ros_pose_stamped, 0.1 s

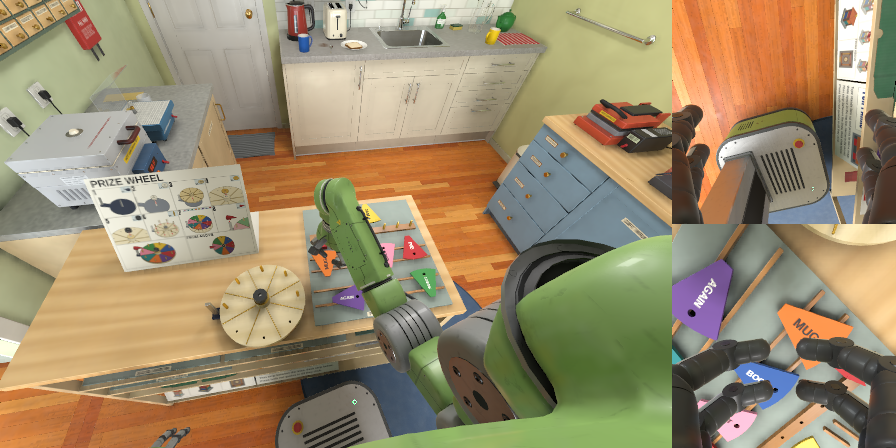R 475 -132 952, 0 1 -100, 85 53 0, 18, tips 18 -17 131, 18 17 131, -18 17 130, -18 -17 130. L 164 427 685, 0 0 -100, 95 -30 0, 126, tips 18 74 147, 18 -74 147, -18 -74 147, -18 74 147. Base. Head -20 52. Camera 102 9 1612, 58 -23 -79, -34 -94 2
right_pose: {position: {x: 0.4746, y: -0.1320, z: 0.9524}, orientation: {x: -0.483, y: -0.875, z: -0.003, w: 0.001}}
right_gripper: {position: 0.0180}
right_thumb: {thumb_x: 0.0184, thumb_y: -0.0170, thumb_z: 0.1311}
right_index: {index_x: 0.0184, index_y: 0.0170, index_z: 0.1309}
right_middle: {middle_x: -0.0184, middle_y: 0.0167, middle_z: 0.1304}
right_ring: {ring_x: -0.0184, ring_y: -0.0169, ring_z: 0.1305}
left_pose: {position: {x: 0.1638, y: 0.4266, z: 0.6852}, orientation: {x: 0.808, y: 0.590, z: 0.002, w: 0.001}}
left_gripper: {position: 0.1261}
left_thumb: {thumb_x: 0.0184, thumb_y: 0.0740, thumb_z: 0.1466}
left_index: {index_x: 0.0184, index_y: -0.0741, index_z: 0.1465}
left_middle: {middle_x: -0.0184, middle_y: -0.0740, middle_z: 0.1465}
left_ring: {ring_x: -0.0184, ring_y: 0.0741, ring_z: 0.1465}
base: {forward: 0.0000, left: 0.0000, turn_left: 0.000}
head: {pan: -0.348, tilt: 0.910}

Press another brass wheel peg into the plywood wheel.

right_pose: {position: {x: 0.5008, y: -0.1835, z: 0.9525}, orientation: {x: -0.287, y: -0.958, z: -0.003, w: -0.003}}
right_gripper: {position: 0.0182}
right_thumb: {thumb_x: 0.0184, thumb_y: -0.0171, thumb_z: 0.1303}
right_index: {index_x: 0.0184, index_y: 0.0169, index_z: 0.1309}
right_middle: {middle_x: -0.0184, middle_y: 0.0170, middle_z: 0.1305}
right_ring: {ring_x: -0.0184, ring_y: -0.0161, ring_z: 0.1301}
left_pose: {position: {x: 0.1638, y: 0.4269, z: 0.6849}, orientation: {x: 0.808, y: 0.590, z: 0.002, w: 0.001}}
